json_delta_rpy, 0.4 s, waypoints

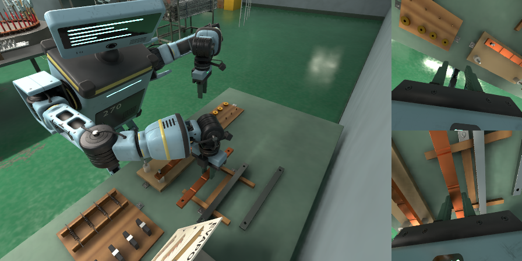R 612 -20 70, 0 0 -100, 100 0 0, 24. L 373 263 185, 0 0 -100, 25 -97 0, 40. Base. Camera 879 -412 674, -48 59 -65, 78 62 -2

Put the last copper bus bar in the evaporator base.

{"right": {"position": {"x": -61.6, "y": 11.2, "z": 44.4}, "rotation": {"roll": 0.1, "pitch": 0.0, "yaw": 0.1}, "grip": 0.09}, "left": {"position": {"x": -0.5, "y": 0.0, "z": 0.0}}}
